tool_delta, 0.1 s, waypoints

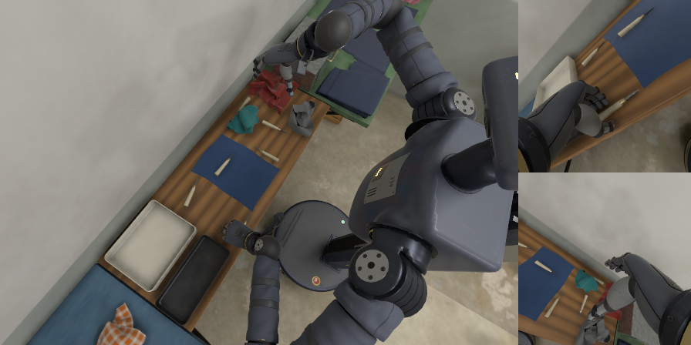R 74 512 484, 0 100 0, -85 0 52, 96, tips 15 -12 123, 21 106 124, 4 106 125, -13 107 122, -28 104 102. L -13 861 114, 0 100 0, 84 0 -54, 35, tips 15 -22 125, 21 -72 126, 4 -72 125, -12 -73 121, -28 -75 109. Base. Camera 876, 6 92 38, 100 -7 0

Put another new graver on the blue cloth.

R500500500 L500499499500500500494t500495500i500505500m500504500r500504500l501504500 B501500501
